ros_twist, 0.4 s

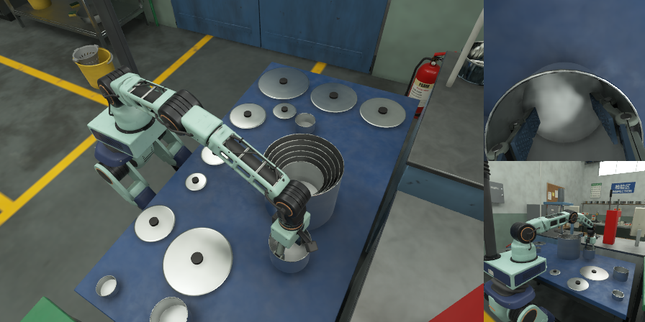R 708 -126 49, 0 0 -100, -19 -98 0, 73. Base. Camera 866 -507 971, -39 51 -77, 85 51 -9

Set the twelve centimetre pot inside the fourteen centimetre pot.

twist: {linear: {x: 0.000, y: 0.000, z: 0.008}, angular: {x: 0.00, y: 0.00, z: 0.00}}
gripper: {position: 0.079}
cmd_vel: {linear: {x: 0.000, y: 0.000}, angular: {z: 0.000}}
